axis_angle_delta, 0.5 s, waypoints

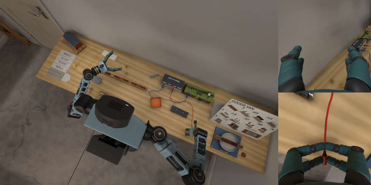R 213 -534 39, 7 -5 -100, 35 -93 7, 0, tips 19 -5 108, 19 6 109, -19 10 108, -19 -10 108. L 446 223 304, 80 -59 -7, -58 -74 -35, 112, tips 19 66 131, 19 -66 131, -19 -66 131, -19 66 131. Base. Camera 52 -125 1294, 23 9 -97, 39 -92 1

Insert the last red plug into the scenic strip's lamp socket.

right position: 4.1 0.1 4.4; rotation: -0.34 -0.02 0.94 35.0; thumb: 0.0 1.0 -0.8; index: 0.0 -1.5 -1.4; middle: 0.0 -1.4 -1.1; ring: 0.0 1.4 -1.1
left position: 0.0 0.0 0.0
base: 0.0 0.0 0.0
